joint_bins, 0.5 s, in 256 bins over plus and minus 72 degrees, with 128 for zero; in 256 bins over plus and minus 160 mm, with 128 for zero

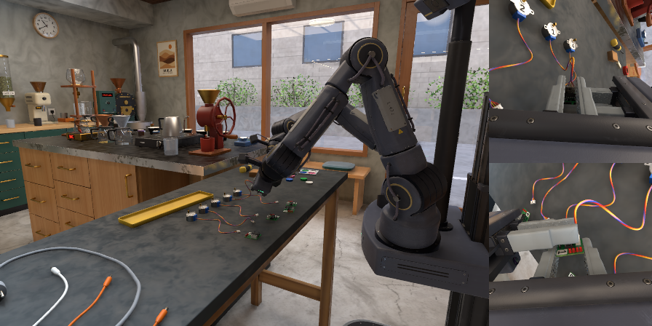R joints -2 55 48 88 143 -37 24, 475 168 75, 8 66 -75, 56 -65 -51, 31. L joints -36 31 -66 119 90 64 103, 496 180 85, 59 -64 -50, -10 -67 74, 14. Torso joints 429. Camera 148 1040 349, 40 -89 -21, -91 -41 0

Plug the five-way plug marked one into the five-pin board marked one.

128 128 128 128 128 128 128 49 129 129 129 127 128 129 128 20 128
